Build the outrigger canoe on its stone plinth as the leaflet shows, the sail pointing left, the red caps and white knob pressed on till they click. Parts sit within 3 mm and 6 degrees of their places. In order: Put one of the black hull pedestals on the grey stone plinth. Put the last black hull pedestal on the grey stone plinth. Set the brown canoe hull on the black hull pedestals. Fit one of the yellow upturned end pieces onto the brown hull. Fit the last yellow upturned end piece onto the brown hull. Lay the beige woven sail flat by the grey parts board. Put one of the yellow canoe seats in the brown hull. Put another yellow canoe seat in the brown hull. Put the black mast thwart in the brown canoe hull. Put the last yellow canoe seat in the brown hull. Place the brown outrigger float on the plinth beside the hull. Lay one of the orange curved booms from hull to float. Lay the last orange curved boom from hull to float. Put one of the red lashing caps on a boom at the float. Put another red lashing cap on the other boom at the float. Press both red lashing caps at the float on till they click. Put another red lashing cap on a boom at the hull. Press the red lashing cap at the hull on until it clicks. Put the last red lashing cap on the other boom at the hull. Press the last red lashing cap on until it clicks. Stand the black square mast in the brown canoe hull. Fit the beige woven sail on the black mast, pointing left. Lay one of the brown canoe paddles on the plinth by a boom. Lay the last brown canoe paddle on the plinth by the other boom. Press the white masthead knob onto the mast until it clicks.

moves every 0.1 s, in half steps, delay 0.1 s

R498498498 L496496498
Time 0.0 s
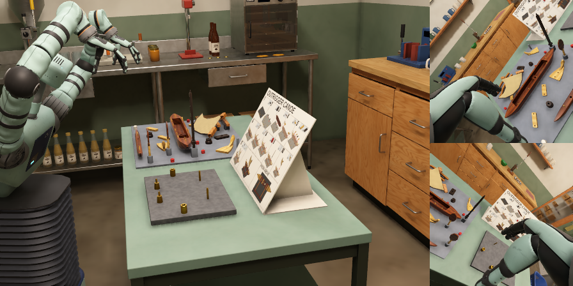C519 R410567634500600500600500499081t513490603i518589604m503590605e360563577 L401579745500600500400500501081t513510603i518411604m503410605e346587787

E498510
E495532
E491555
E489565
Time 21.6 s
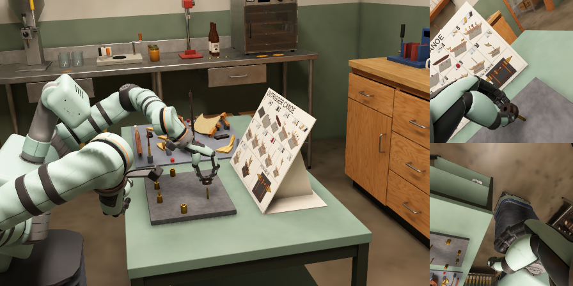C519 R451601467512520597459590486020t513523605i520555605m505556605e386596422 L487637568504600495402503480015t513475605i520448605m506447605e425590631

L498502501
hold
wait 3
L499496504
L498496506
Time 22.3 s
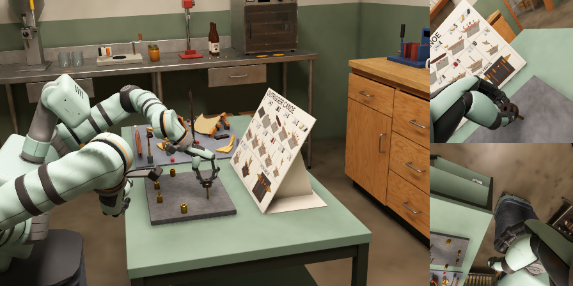C519 R451601467512520597459590486020t513523605i520555605m505556605e386596422 L487639568504600495402503480015t514475605i520447605m506447605e425591632

hold
hold
hold
L498500499501500502500
L499502498505500506500
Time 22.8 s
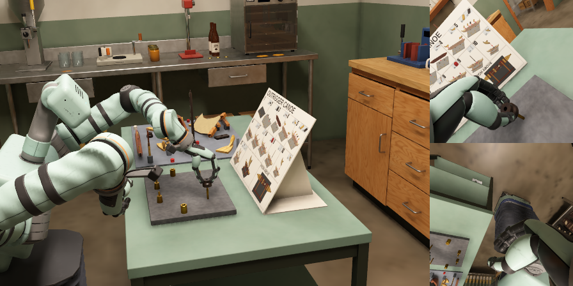C519 R451601467512520597459590486020t513523605i520555605m505556605e386596422 L487639568504600495402503480015t514475605i520447605m506447605e425591631

L498504499
L498506501
L497506503e501500498
L498506501e503504497
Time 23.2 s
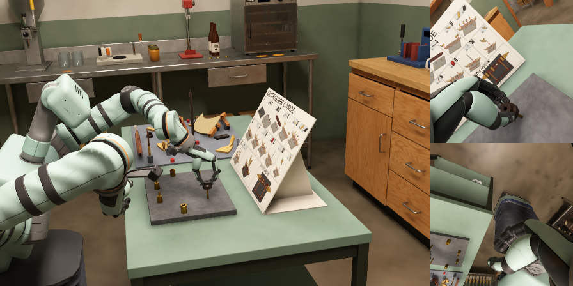C519 R451601467512520597459590486020t513523605i520555605m505556605e386596422 L487640568502600497402501480015t514475605i520447605m506447605e426591630

L498508501t500493498e505508497
L498514501
L498516501
L498520501
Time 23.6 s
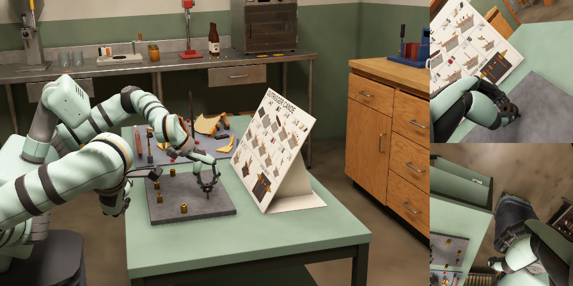C519 R451601467512520597459590486020t513523605i520555605m505556605e386596422 L487644568502600497402501480015t513475604i520447605m506446605e426592630

L498518501
L498512501
L498508501
L498506501
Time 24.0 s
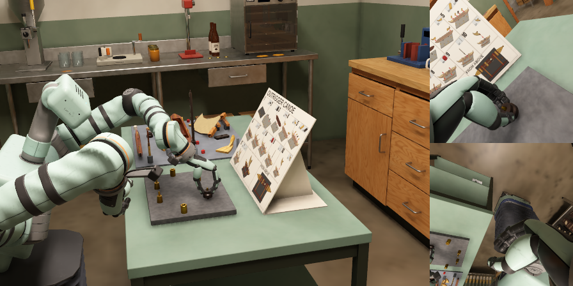C519 R451601467512520597459590486020t513523605i520555605m505556605e386596422 L487648568502600497402501480015t513475604i520447605m506446605e427594630

L498504501
L498504501
hold
hold
